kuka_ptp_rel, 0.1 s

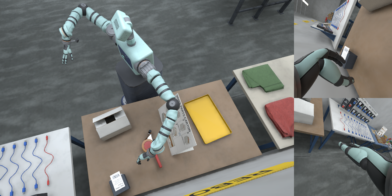R joints 87 93 -66 118 122 -81 46, 431 -281 383, -16 -7 -99, 89 41 -17, 41, tips 58 73 73, 28 123 78, 5 132 82. L joints -9 89 -5 67 139 -41 -63, 393 702 191, 18 29 -94, -94 35 -7, 43, tips 13 -11 104, 18 -67 105, 3 -67 105. Torso joints 297. Base. Camera 420 828 1480, -23 -37 -90, -83 56 -2

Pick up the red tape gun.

R: PTP_REL {A1 0.12, A2 -0.03, A3 0.04, A4 -0.05, A5 0.11, A6 -0.15, A7 0.07}
R: GRIP(41.6)
L: PTP_REL {A1 -4.71, A2 -0.85, A3 4.87, A4 -0.69, A5 -2.15, A6 0.26, A7 0.00}
L: GRIP(43.4)
